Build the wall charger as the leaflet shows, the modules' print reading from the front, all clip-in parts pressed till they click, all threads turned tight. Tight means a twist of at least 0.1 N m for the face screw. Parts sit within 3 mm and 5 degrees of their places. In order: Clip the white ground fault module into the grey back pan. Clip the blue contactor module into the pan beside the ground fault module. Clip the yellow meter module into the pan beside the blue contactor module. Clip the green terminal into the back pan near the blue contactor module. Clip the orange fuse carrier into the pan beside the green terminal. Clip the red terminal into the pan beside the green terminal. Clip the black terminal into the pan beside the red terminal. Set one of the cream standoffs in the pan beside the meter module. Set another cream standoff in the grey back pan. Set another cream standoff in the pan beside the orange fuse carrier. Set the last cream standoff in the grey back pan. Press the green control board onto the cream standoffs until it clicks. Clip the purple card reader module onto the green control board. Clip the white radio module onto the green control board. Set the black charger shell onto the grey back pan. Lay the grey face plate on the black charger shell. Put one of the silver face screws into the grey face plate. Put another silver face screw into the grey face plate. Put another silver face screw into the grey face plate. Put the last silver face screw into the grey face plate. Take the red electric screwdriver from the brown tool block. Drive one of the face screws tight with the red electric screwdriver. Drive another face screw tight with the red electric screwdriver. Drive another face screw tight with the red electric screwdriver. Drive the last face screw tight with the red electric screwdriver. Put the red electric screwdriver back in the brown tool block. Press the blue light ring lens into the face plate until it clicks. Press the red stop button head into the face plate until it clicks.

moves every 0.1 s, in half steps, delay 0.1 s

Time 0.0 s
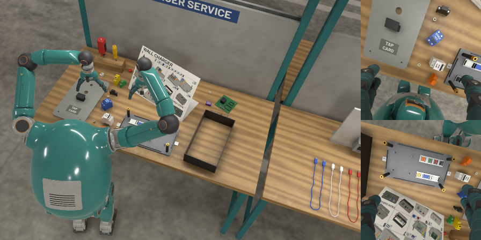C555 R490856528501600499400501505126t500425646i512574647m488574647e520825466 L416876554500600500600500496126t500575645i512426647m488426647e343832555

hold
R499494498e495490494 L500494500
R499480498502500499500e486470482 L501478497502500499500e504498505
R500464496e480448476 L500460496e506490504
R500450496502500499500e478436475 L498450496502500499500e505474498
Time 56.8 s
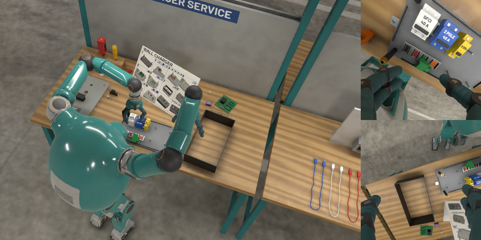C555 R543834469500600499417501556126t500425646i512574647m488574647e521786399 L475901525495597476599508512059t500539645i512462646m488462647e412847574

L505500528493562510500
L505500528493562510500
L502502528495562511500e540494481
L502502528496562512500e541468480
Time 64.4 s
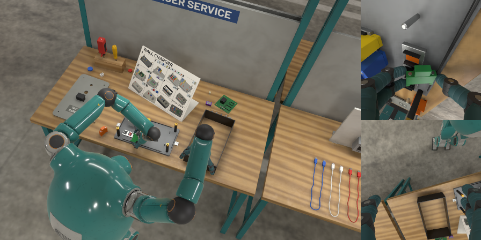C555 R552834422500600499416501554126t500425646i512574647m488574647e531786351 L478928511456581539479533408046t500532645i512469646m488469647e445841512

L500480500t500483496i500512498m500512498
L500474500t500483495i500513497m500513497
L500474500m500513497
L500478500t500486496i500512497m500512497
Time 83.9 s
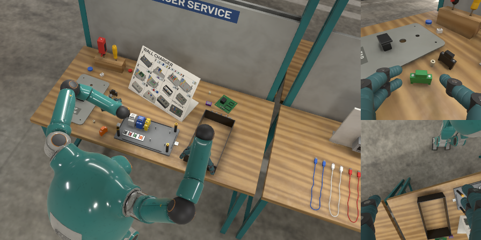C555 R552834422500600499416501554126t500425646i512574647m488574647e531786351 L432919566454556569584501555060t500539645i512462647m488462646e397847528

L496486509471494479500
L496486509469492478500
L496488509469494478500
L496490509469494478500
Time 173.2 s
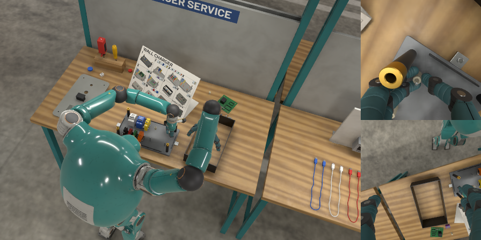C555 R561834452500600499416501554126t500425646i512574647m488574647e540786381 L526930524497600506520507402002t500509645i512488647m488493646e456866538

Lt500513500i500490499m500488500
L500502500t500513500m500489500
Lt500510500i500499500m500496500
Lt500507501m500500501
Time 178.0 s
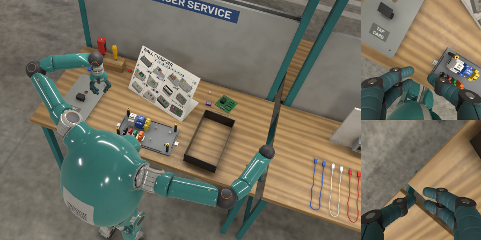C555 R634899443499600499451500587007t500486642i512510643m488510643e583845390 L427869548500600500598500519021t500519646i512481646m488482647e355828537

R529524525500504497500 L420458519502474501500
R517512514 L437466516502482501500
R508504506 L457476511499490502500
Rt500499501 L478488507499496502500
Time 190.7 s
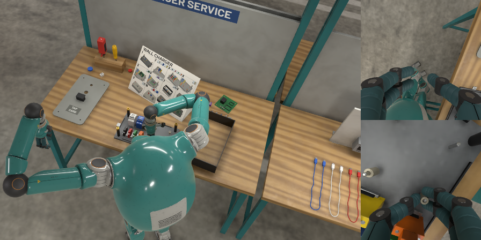C555 R498928511500600497521497402000t500492645i512509646m488508647e566875543 L381858456500600500514500599021t500519646i512481646m488482647e377821385

R502510502m500498499
R502508502t500504498
Rt500505498i500496499m500497499
Rt500506497i500495498
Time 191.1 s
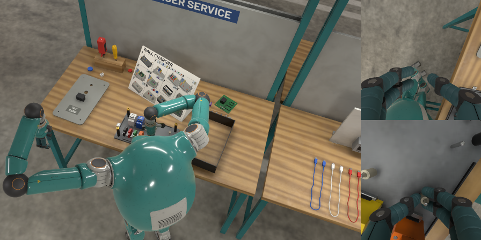C555 R499930511500600496521497402000t500492645i512509646m488508646e567877543 L381858456500600500514500599021t500519646i512481646m488482647e377821385

Rt500507497i500494498m500496498
R500500500m500495498
Rt500503499i500496499m500498499
Rt500499500i500499500m500501500
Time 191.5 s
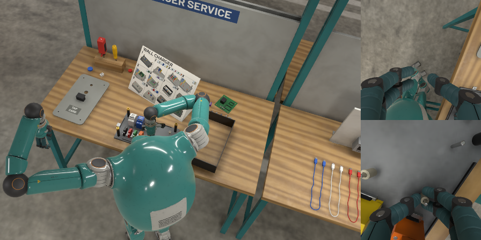C555 R499930511500600497521497402000t500493645i512510646m488508646e567877543 L381858456500600500514500599021t500519646i512481646m488482647e377821385

Rt500498500i500501500m500502500
Rt500497500i500503500m500503500
Rt500496500i500504500m500504500
Rt500491500i500508500m500509500
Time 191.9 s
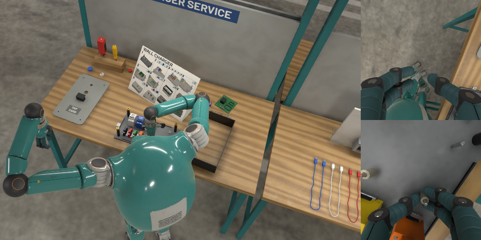C555 R499930511500600497521497402004t500490645i512512647m488510646e567877543 L381858456500600500514500599021t500519646i512481646m488482647e377821385

Ri500509499m500510500
Rm500509500
Ri500501500m500503500
Rm500499501
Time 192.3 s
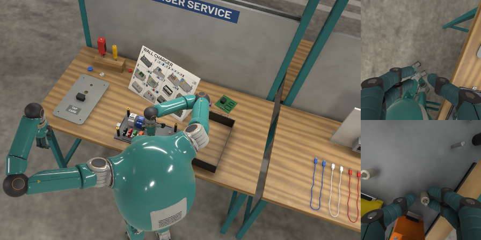C555 R499930511500600497521497402021t500482645i512520646m488520646e567877543 L381858456500600500514500599021t500519646i512481646m488482647e377821385

hold
R500500498t500499500
Rm500499500
R500500498
R500490498
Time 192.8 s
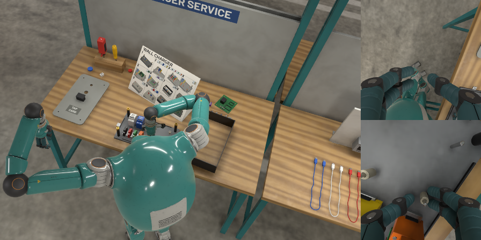C555 R499930511500600497521497402020t500481645i512518646m488518647e567877543 L381858456500600500514500599021t500519646i512481646m488482647e377821385

R500472498
R504446502500504500500
R508422505500512500500
R523412510500520500500
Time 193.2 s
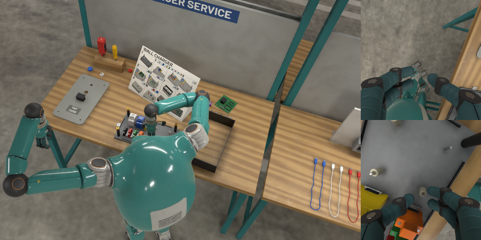C555 R499921511500600497518497402020t500481645i512518646m488518647e566873544 L381858456500600500514500599021t500519646i512481646m488482647e377821385

R547418521500526500500
R570440531500532500500
R585470538500534500500
R593490545500536500500
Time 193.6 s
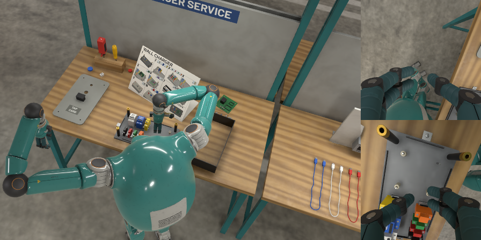C555 R511906516499600497497497400020t500481645i512518646m488518647e577861544 L381858456500600500514500599021t500519646i512481646m488482647e377821385

R595496545500540500500e625442433
R595498545500542498500
R597500545500544498500
R597502547500544500500
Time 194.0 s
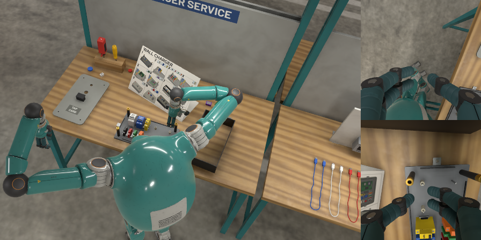C555 R532905526498600498467497406020t500481645i512518646m488518647e605849530 L381858456500600500514500599021t500519646i512481646m488482647e377821385

R597500549502546500500
R592500553502548498500
R588500559500548498500
R583500564500548498500
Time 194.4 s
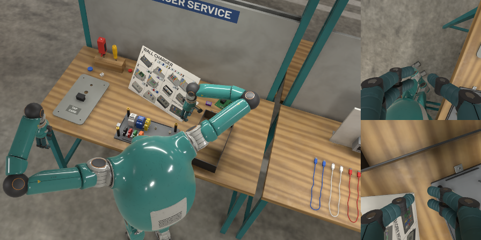C555 R552905537498600499436498423020t500481645i512518646m488518647e619830510 L381858456500600500514500599021t500519646i512481646m488482647e377821385

R579500572502548498500
R575500576502546498500
R570500579500546498500
R566500581500544500500
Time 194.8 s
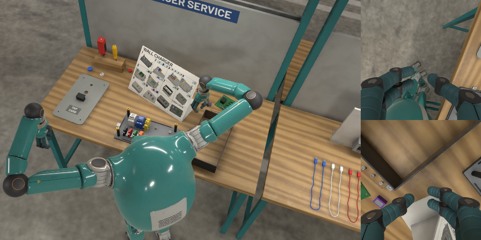C555 R570905553499600500413499451020t500481645i512518646m488518647e620822503 L381858456500600500514500599021t500519646i512481646m488482647e377821385

R566502581500542500500
R566502583500542498500
R564500583500540498500
R564508583502536498500
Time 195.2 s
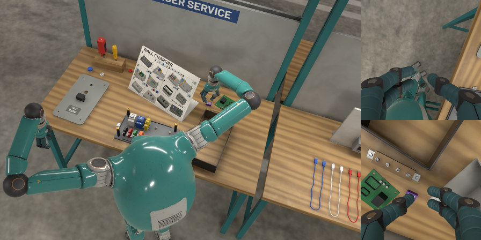C555 R584905572499600499402498482020t500481645i512518646m488518647e620828507 L381858456500600500514500599021t500519646i512481646m488482647e377821385

R562522581502532498500
R551540566500528498500e483552541 Le500500498
R535556547500522498500
R518556527502516498500
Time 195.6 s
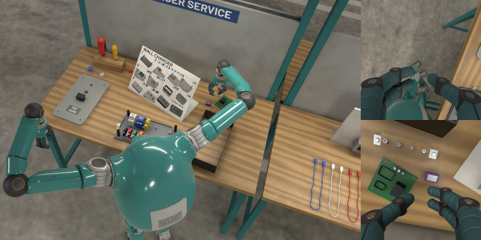C555 R596912587499600499400499505020t500481645i512518646m488518647e617840516 L382858456500600500514500599021t500519646i512481646m488482647e377821385

R507544511502510498500
R502524504502506498500
hold
R500502500500500500500
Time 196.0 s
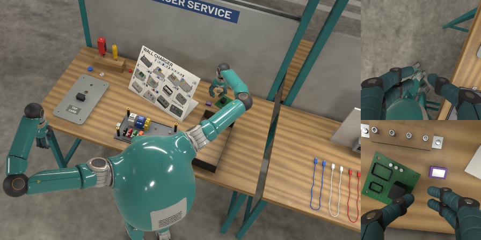C555 R598920590500600500401500513020t500481645i512518646m488518647e615846519 L381858456500600500514500599021t500519646i512481646m488482647e377821385

hold
hold
B499498503
B496493514
B493486529
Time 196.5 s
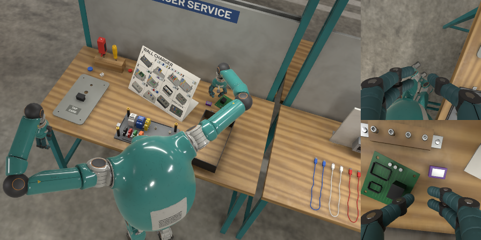C555 R597920591500600500401500512020t500481645i512518646m488518647e615846519 L382858455500600500513500599021t500519646i512481646m488482647e378821385

B490478543
B487472553
B485468560
B485467562
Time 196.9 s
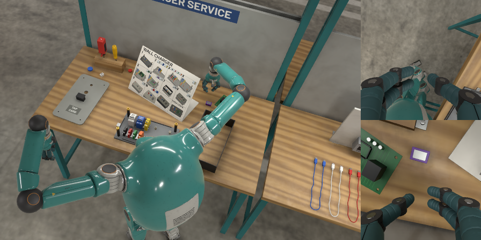C555 R586920603500600500400500498020t500481645i512518646m488518647e614846533 L391858439500600500499500600021t500519646i512481646m488482647e394821370

B486469560
B488472555
B490476546
B492483533
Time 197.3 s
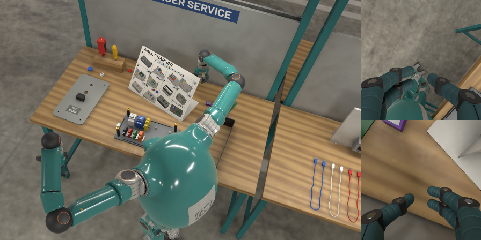C555 R570920616500600500402500480020t500481645i512518646m488518647e609846552 L407858420500600500481500598021t500519646i512481646m488482647e423821352

B495491519
hold
hold
hold
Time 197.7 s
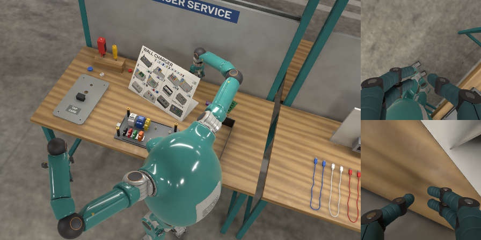C555 R565920619500600500403500475020t500481645i512518646m488518647e607846559 L412858415500600500476500597021t500519646i512481646m488482647e434821347

hold
hold
hold
hold
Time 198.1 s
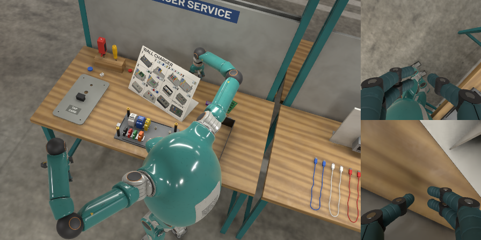C555 R565920619500600500403500475020t500481645i512518646m488518647e607846559 L412858415500600500477500597021t500519646i512481646m488482647e434821347

hold
Re503508499
Re505518498
Re505524498
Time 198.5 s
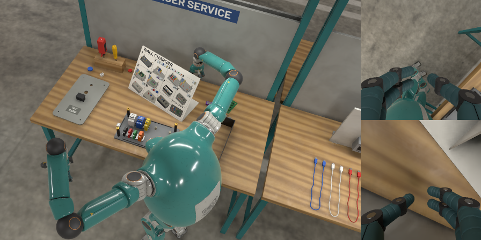C555 R564920619500600500403500475020t500481645i512518646m488518647e607846559 L412858415500600500477500597021t500519646i512481646m488482647e434821347

Re505526498
Re506528496
Re503532499
Re504532495
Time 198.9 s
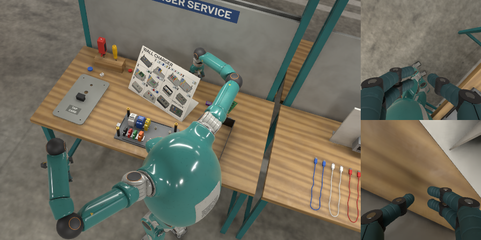C555 R564920619500600500403500475020t500481645i512518646m488518647e608852559 L412858415500600500476500597021t500519646i512481646m488482647e434821347

Re501534498
Re498528499
hold
R500500500
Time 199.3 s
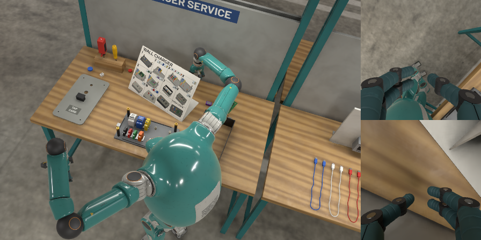C555 R564920619500600500403500475020t500481645i512518646m488518647e608859558 L412858415500600500477500597021t500519646i512481646m488482647e434821347

hold
hold
hold
R495502506505502504500m500499500
R487506514511506510500t500504499i500497499m500496499
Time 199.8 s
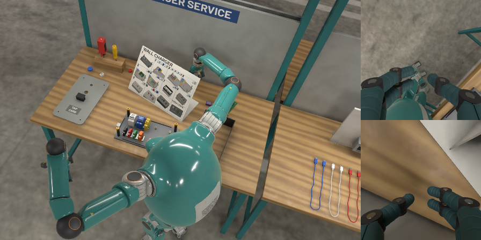C555 R564920619500600500403500475020t500481645i512518646m488518647e608859558 L412858415500600500476500597021t500519646i512481646m488482647e434821347

R482508518515508514500t500501500i500499500m500499500
R481508522520510518500t500503499i500497499m500497499
R482508520523510522500t500500501i500499501m500501500
R483506516524510520500t500501500i500499500m500498500
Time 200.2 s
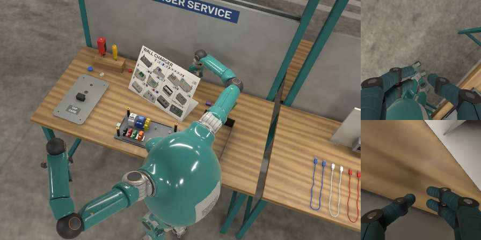C555 R560921623490599511402492480016t500483645i512517646m488516646e611860556 L412858415500600500476500597021t500519646i512481646m488482647e434821347

R483506516524512518500t500504499i500497499m500496499
R483506516524512518500t500500501i500500501m500501500
R482508514524510518500t500499501i500501501
R482508514526510519500
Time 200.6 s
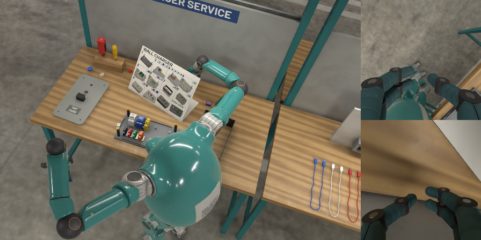C555 R556923627477593530403481486012t500485644i512515646m488514646e617860552 L412858415500600500476500597021t500519646i512481646m488482647e434821347

R482508514526512519500
R482508514525512517500
R481508513526510515500e512538484
R478508514526510515500e507562481
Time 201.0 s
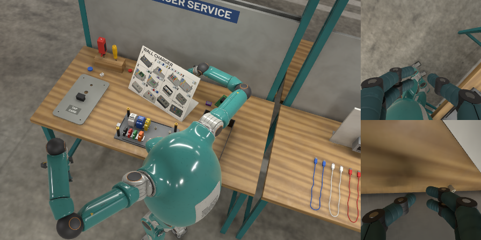C555 R552924630469581550405470489016t500483646i512516647m488516646e622863549 L412858415500600500476500597021t500519646i512481646m488482647e434821347

R473508516526510515500e498586477
R467510518526510515500e484600477
R456510523520508510500e461598488
R445508527511504505500e442586501
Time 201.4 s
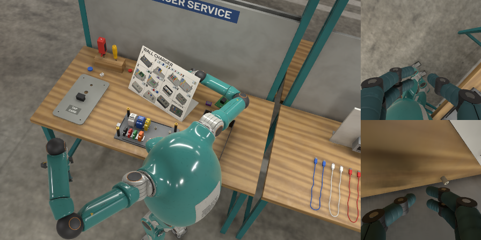C555 R546926634464566566409461490016t500483646i512516647m488517646e621880544 L412858415500600500476500597021t500519646i512481646m488482647e434821347

R451506523e446552510
R467506513
R486502506
hold
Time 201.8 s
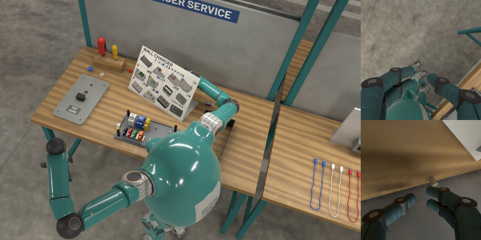C555 R536927639464561570409459489016t500483646i512516647m488517646e611892546 L412858415500600500477500597021t500519646i512481646m488482647e434821347

R500502500
hold
R497500501
R488500507498500499500
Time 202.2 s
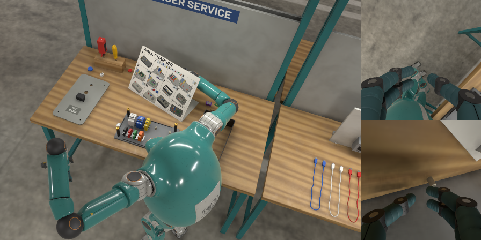C555 R535927639464562570409459489016t500483646i512516647m488517646e610892546 L412858415500600500476500597021t500519646i512481646m488482647e434821347

R475500515496502498500
R466500519495502497500
R465500518493500497500
R469498518495500497500
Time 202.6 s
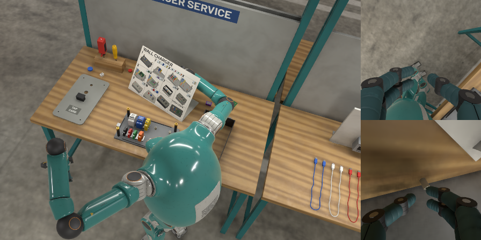C555 R530927642466564568409461491016t500483646i512516647m488517646e604893549 L412858415500600500476500597021t500519646i512481646m488482647e434821347

R475500515
R485500508
hold
hold
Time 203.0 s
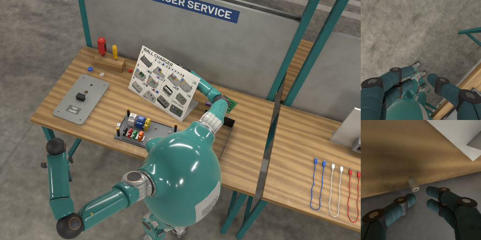C555 R525927645466566567408461492016t500483646i512516647m488517646e597892552 L412858415500600500477500597021t500519646i512481646m488482647e434821347

hold
R502502501498500499500
R504506502
R504508502
R502510501
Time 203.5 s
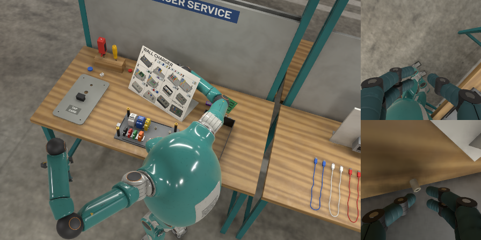C555 R526928645467566567408462492016t500483646i512516647m488517646e597892553 L412858415500600500477500597021t500519646i512481646m488482647e434821347

R500510500
R500510500
R502510501
R502510501
